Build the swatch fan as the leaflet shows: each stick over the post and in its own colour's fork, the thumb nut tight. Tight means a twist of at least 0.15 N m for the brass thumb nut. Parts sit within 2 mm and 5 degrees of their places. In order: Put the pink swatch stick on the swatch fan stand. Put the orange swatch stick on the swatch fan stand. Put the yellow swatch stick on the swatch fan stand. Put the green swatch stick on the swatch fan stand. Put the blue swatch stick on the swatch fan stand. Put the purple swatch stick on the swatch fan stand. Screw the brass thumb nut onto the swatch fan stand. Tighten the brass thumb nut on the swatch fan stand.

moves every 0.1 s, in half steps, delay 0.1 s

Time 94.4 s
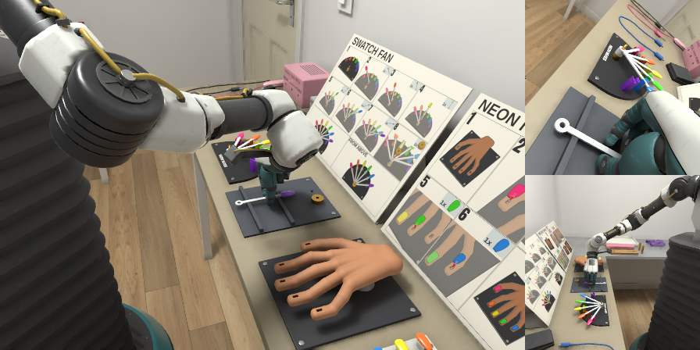C532 R503624427498600506474493596002t515534625i516559625m507543574r490541566l479539560e458544354

Ri500497500
Rt500505498i500495498r500500499l500500499
Rt501508497i501492497m500500497r500500497l500500497
hold
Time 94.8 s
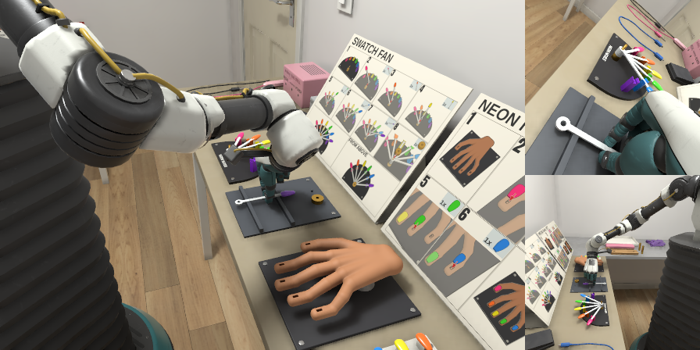C532 R503624427498600506474493596000t515538625i516557626m507543574r490541566l479539559e458544354

Rt501509497i502491497m500500497r500500497
Ri501492498m500500497r500500497l501501498
Rm500500497l501501498
Rm500500497r500500497l501501498
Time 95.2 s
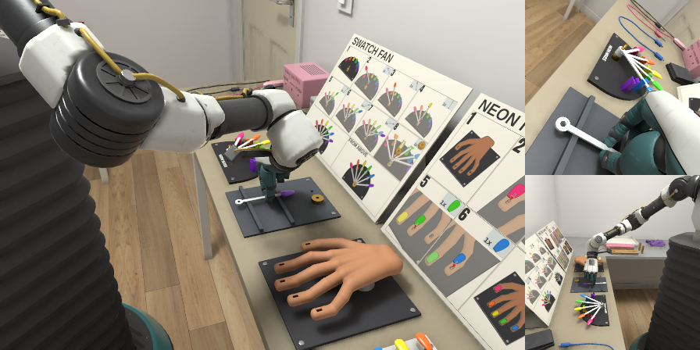C532 R503624427498600506474493596000t515539624i516556626m507543570r490541562l479539556e458544354

Rm500500497r500500497l500500498
R498488500
R498474500m500501498r500501498l500501498
R498458507500506500500
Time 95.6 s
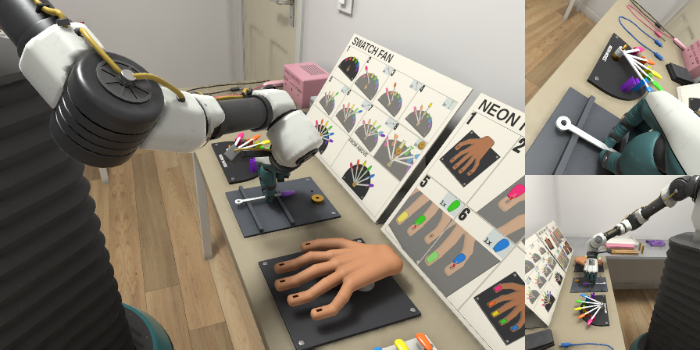C532 R503624427498600506474493596000t515539624i516556626m507543567r490540559l479540554e458543354

R494446518500516500500
R487448530500528500500
R483460539498534500500
R480474544500538500500
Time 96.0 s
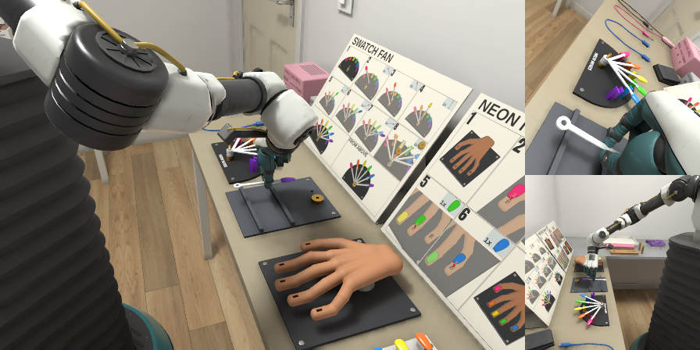C532 R502615430499600506483494598000t515539624i516556626m507544566r490541558l479541552e461535349

R482484545500538500500
R482490544500540500500
R482492545500540500500
R482494545502540500500
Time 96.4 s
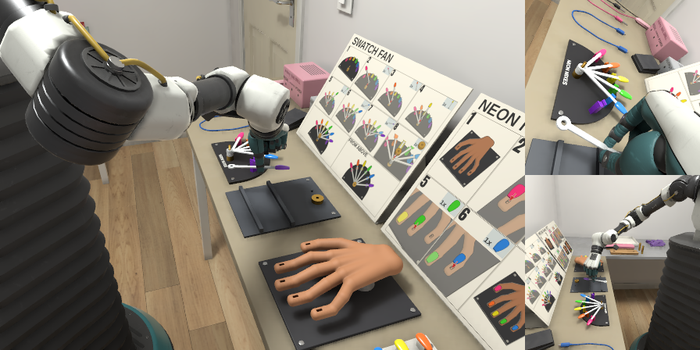C532 R499611438500600506509494599000t515539624i516556626m507544566r490541558l479541552e456540348

R482496545500540500500
R482498544500540498500
R482498545500540498500
R484498543500538498500
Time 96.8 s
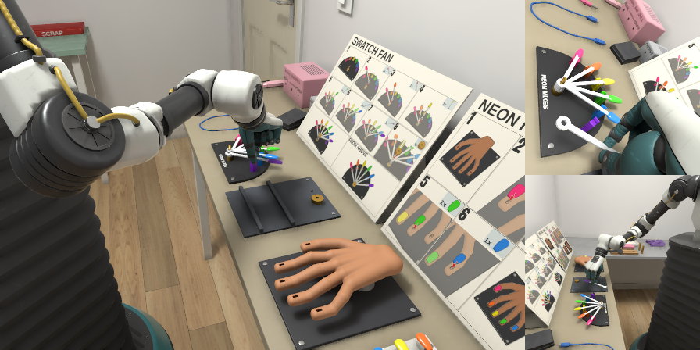C532 R495611447502600506536494593000t515539624i516556626m507544566r490541558l479541552e443556355

R484498545500538500500
R486500543500538500500
R485504541500536500500t500508498i501491497m500500499r499501499
R487510532498528499500
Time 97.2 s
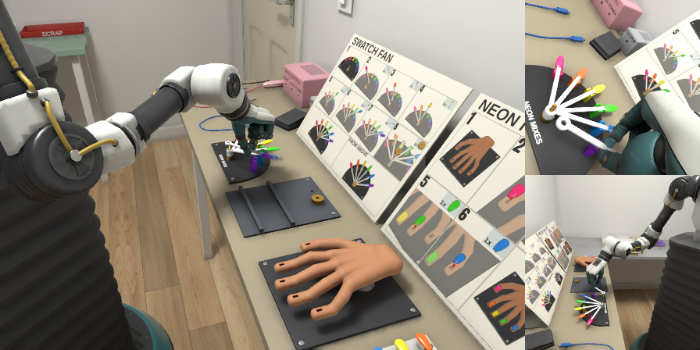C532 R493611455503600506559493580000t515539624i516556626m507544566r490541558l479541552e430569369

R491516521498520499500
R495516512
R497508505500504500500
R499500502
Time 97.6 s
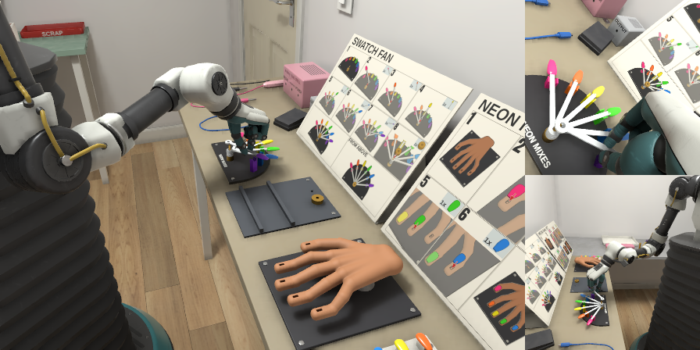C532 R491614460504600504570494571000t514538625i516556626m507544565r490542557l479541552e421574379

hold
hold
R497498503500502498500
hold
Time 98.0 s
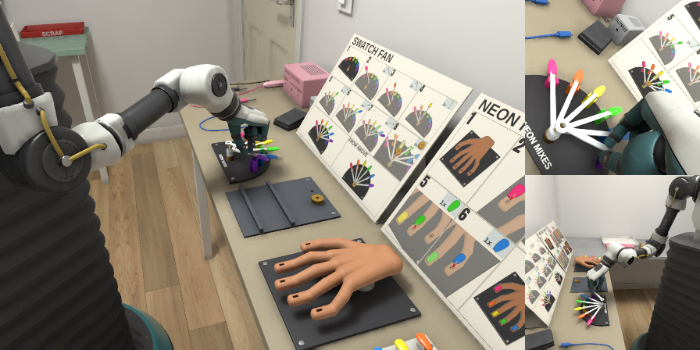C532 R491614460504600504571494570000t514538625i516556626m507544565r490542557l479541552e421574380

R499500504
R501502504
R500506502
R500508502
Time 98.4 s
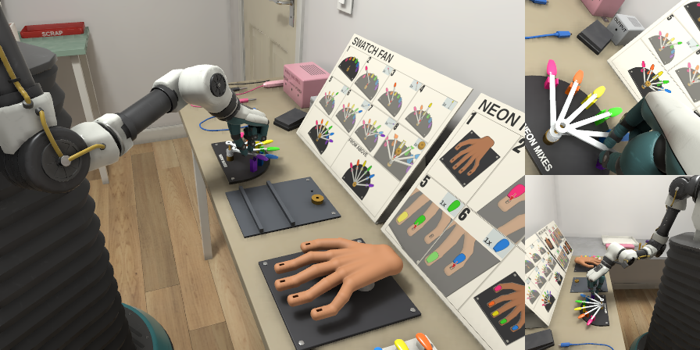C532 R491615461505600504571494570000t514538625i516556626m507544565r490542557l479541552e420574381

R500506502
R501504504
R498502500
R496502499
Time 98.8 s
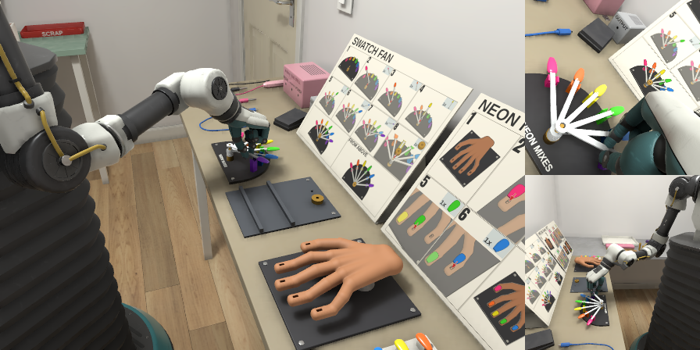C532 R491617461505600504571494570000t514538625i516556626m507544565r490542557l479541552e420575381

R496502499t502509498
R499502502
hold
hold
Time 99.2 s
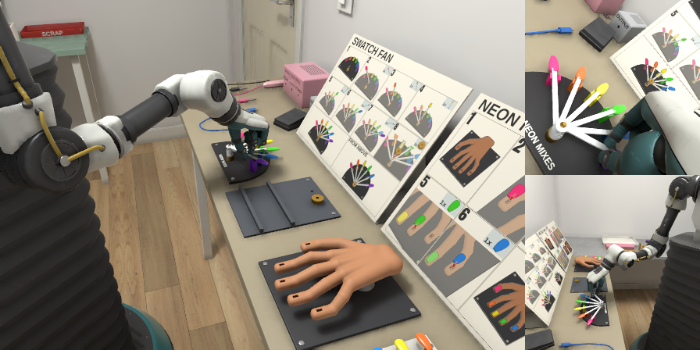C532 R491617461505600504571494570000t515538625i516556626m507544565r490542557l479541552e420575381

hold
R500500500
R500504500
R500506500
